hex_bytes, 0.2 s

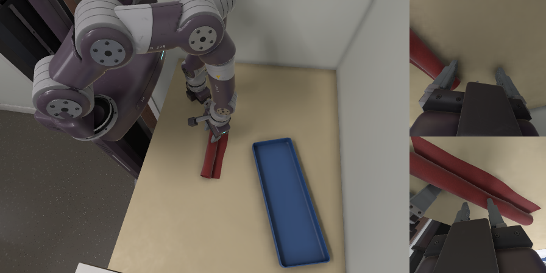R -57 780 423, -25 97 7, 44 18 -88, 43. L -99 809 574, 0 100 0, -61 0 79, 90. Base. Camera 826, -9 88 46, 99 11 0

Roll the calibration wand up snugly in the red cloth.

88A8727FB8008008008B58008008008008008000B5800800800
